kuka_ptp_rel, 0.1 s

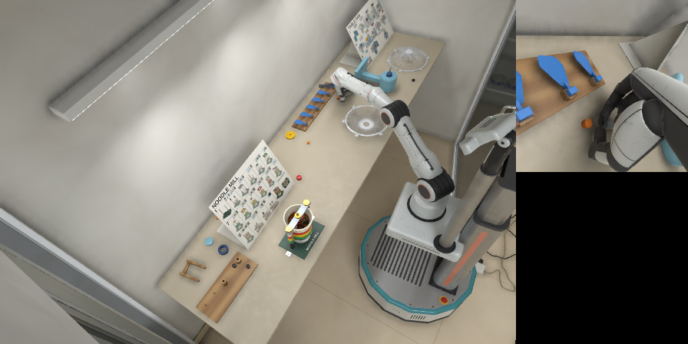R joints 32 51 53 -52 63 32, 689 -510 -1, -15 -5 -99, 36 -93 0, 7, tips 25 45 155, 26 85 156, 9 62 95, -14 57 85, -30 57 77. Torso joints 408. Base. Camera 98 1032 1527, 41 -44 -80, -85 -50 -16

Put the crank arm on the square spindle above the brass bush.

PTP_REL {A1 -0.04, A2 -0.05, A3 -0.14, A4 0.00, A5 0.22, A6 -0.16}
GRIP(0.0)
SET_middle({middle_x 0.0, middle_y 0.1, middle_z -1.4})
SET_ring({ring_x -0.9, ring_y 0.4, ring_z -1.1})
